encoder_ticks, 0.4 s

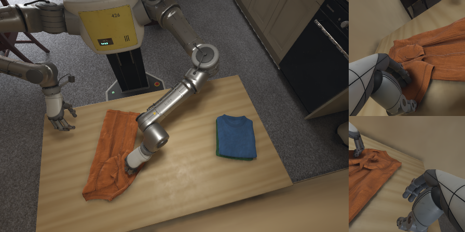R joints 109 81 -113 140 -130 63 -67, 474 -252 113, 7 12 -99, 96 -27 4, 43, tips 14 21 134, 25 81 135, 7 81 135, -11 82 131. L joints 83 38 -89 88 93 -34 -6, 703 -7 17, 1 -2 -100, -35 94 -2, 37, tips 14 -24 134, 25 -77 135, 7 -77 135, -11 -77 131. Torso joints 576. Base. Camera 926 111 871, -44 11 -89, 23 97 0
3286,2965,759,3639,573,2760,1283,43,14,21,134,25,81,135,7,81,135,-11,82,131,2987,2480,1030,3046,3112,1665,1980,37,14,-24,134,25,-77,135,7,-77,135,-11,-77,131,576,0,0,2048

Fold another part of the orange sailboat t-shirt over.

3287,2965,759,3639,574,2760,1282,43,14,22,134,25,80,135,7,80,135,-11,81,131,2984,2480,1030,3046,3112,1668,1978,6,16,-47,129,24,-65,133,7,-70,134,-11,-71,131,576,0,0,2048
